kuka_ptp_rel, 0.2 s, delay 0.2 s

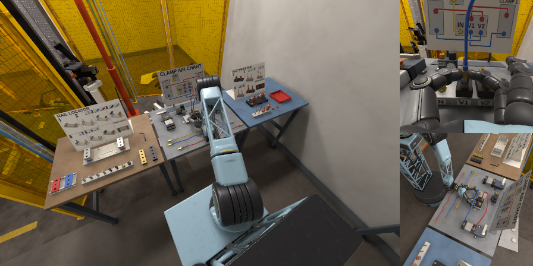R joints 20 72 -5 106 -18 -90 96, 836 -245 87, 100 -6 1, -6 -100 -1, 6, tips 0 -18 158, 30 95 176, 0 12 160, -30 96 176. Torso joints 633. Camera 5 166 929, 56 -31 -77, -49 -87 0

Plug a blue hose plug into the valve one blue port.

PTP_REL {A1 0.02, A2 -0.74, A3 0.01, A4 0.66, A5 -0.08, A6 0.02, A7 -0.02}
GRIP(0.0)
